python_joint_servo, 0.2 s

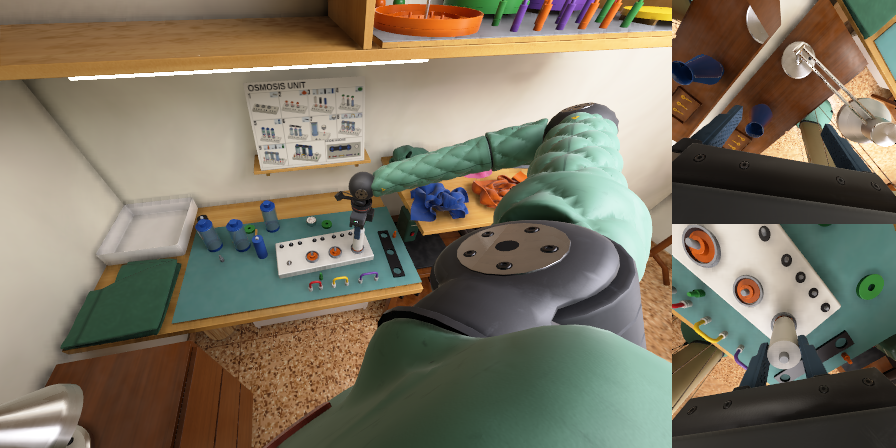R joints 53 86 -84 119 -108 65 8, 513 -539 143, -1 0 -100, 49 -87 -1, 39. L joints 26 105 -20 134 104 -85 37, 470 494 514, 0 0 -100, 0 -100 0, 110. Torso joints 916. Base. Head -43 46. Camera 116 -55 836, 50 -47 -73, -68 -73 0
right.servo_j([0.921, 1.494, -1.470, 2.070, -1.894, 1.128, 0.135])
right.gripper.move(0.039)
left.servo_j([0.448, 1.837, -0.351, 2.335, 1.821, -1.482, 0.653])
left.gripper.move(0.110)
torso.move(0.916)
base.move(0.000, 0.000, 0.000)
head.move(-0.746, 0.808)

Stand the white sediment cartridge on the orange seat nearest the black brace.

right.servo_j([1.023, 1.490, -1.582, 2.065, -1.892, 1.114, 0.243])
right.gripper.move(0.029)
head.move(-0.744, 0.807)
